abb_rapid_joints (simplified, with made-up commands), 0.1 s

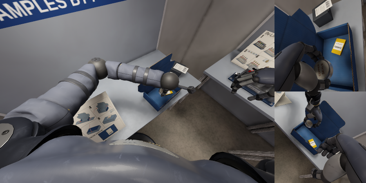R joints 53 105 -45 120 129 -66 -47, 358 -371 357, 0 0 -100, 50 87 0, 40, tips 15 19 124, 21 74 125, 4 74 125, -12 75 122, -27 77 109. L joints 72 4 -90 103 39 -93 85, 443 -103 175, -7 6 -100, -98 19 8, 48, tips 16 -14 124, 24 -76 125, 6 -77 125, -10 -43 56, -22 -42 51. Torso joints 753. Base. Camera 117 11 669, 51 8 -86, 16 -99 0
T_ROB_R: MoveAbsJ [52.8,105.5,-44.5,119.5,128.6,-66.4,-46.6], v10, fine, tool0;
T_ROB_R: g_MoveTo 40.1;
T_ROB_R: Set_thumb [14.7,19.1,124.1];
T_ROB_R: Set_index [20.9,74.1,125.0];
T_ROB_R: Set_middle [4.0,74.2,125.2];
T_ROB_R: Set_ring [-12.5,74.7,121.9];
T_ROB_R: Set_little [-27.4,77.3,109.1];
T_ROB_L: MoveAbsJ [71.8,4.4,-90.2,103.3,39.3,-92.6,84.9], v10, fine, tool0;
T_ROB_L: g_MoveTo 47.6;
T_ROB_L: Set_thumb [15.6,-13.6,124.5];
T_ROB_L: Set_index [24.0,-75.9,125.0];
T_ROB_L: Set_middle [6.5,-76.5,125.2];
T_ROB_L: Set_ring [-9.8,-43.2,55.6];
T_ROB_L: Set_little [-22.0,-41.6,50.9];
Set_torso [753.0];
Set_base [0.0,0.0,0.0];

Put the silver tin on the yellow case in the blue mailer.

T_ROB_R: MoveAbsJ [52.7,105.5,-44.6,119.5,128.7,-66.3,-46.7], v10, fine, tool0;
T_ROB_R: g_MoveTo 39.7;
T_ROB_R: Set_thumb [14.2,19.0,124.1];
T_ROB_R: Set_index [21.0,74.2,125.0];
T_ROB_R: Set_middle [4.1,73.6,125.3];
T_ROB_R: Set_ring [-12.5,75.5,121.3];
T_ROB_L: MoveAbsJ [69.7,-1.0,-91.3,90.6,35.2,-88.4,86.4], v600, fine, tool0;
T_ROB_L: g_MoveTo 33.0;
T_ROB_L: Set_thumb [16.3,-25.5,123.3];
T_ROB_L: Set_index [23.3,-70.7,124.2];
T_ROB_L: Set_middle [6.4,-70.0,123.3];
T_ROB_L: Set_ring [-9.9,-43.4,55.4];
T_ROB_L: Set_little [-21.6,-41.6,50.9];
